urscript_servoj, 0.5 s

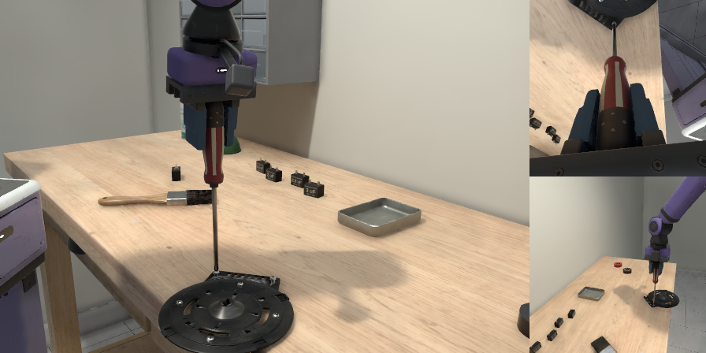R joints -11 22 7 120 8 41 62, 691 101 200, -9 12 -99, -77 -64 0, 27. Camera 836 -495 331, -12 95 -29, 99 13 1
servoj([-0.1974, 0.3830, 0.1247, 2.0996, 0.1443, 0.7170, 1.0806])
rq_move(181)

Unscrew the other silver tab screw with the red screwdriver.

servoj([-0.0879, 0.4234, 0.3013, 2.0612, -0.1245, 0.8184, 0.2653])
rq_move(207)
